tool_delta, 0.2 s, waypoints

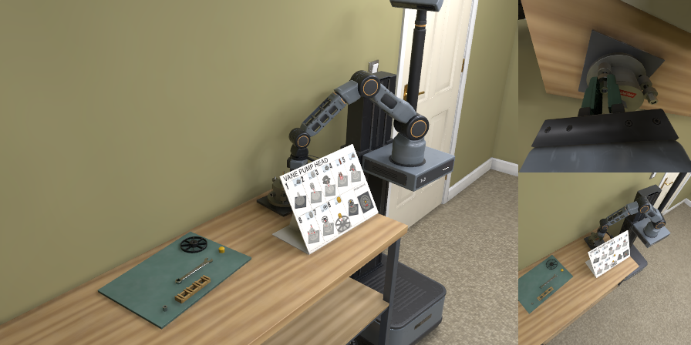R 147 985 1963, -1 100 0, -31 0 -95, 12. Base. Camera 1097, -1 43 90, 100 2 0

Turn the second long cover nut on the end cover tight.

R501500500500500554488
